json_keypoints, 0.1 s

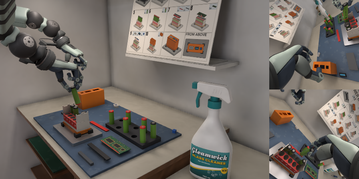R 445 46 176, 23 1 -97, 97 5 23, 11, tips 13 28 104, 20 51 106, 5 51 105, -8 36 47. L 544 264 186, 0 0 -100, -70 71 0, 31, tips 12 -9 91, 13 -70 92, 5 -37 62, -8 -34 55. Base. Camera 192 -672 378, 55 79 -28, 81 -58 -2
{"right": {"points": [417.5, 44.8, 292.6, 430.1, 45.6, 172.3, 460.1, 47.1, 179.4], "thumb": [12.9, 27.6, 104.4], "index": [19.9, 51.0, 105.5], "middle": [5.4, 51.2, 104.9], "ring": [-8.3, 36.0, 47.0]}, "left": {"points": [543.0, 263.6, 305.7, 525.5, 281.8, 185.6, 561.5, 245.3, 185.8], "thumb": [12.4, -9.3, 91.0], "index": [12.6, -69.8, 91.7], "middle": [5.2, -36.6, 62.2], "ring": [-8.4, -34.0, 55.3]}, "base": [0.0, 0.0, 0.000]}

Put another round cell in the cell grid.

{"right": {"points": [412.0, 49.8, 286.6, 430.6, 51.3, 167.6, 450.0, 52.3, 172.3], "thumb": [14.6, 40.9, 99.8], "index": [18.9, 44.3, 103.3], "middle": [5.2, 45.6, 102.5], "ring": [-8.2, 35.6, 47.3]}, "left": {"points": [543.3, 263.0, 305.7, 525.8, 281.3, 185.6, 561.9, 244.7, 185.8], "thumb": [12.3, -9.2, 90.9], "index": [12.3, -69.9, 91.6], "middle": [5.2, -36.7, 62.3], "ring": [-8.3, -34.0, 55.4]}, "base": [-0.1, 0.2, 0.000]}
